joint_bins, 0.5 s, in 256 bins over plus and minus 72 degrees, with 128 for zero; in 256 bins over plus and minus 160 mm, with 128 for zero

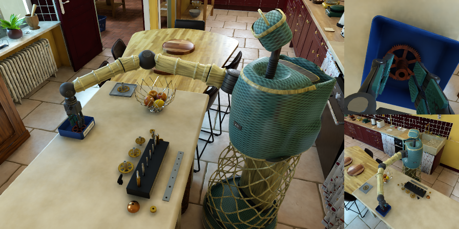R joints 106 44 55 52 114 79 -45, 930 -582 63, 0 0 -100, 73 -68 0, 42. Torso joints 642. Base. Camera 990 737 1037, -38 -70 -61, -88 48 0

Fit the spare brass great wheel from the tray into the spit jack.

133 128 129 127 128 134 127 96 128 128 128 128
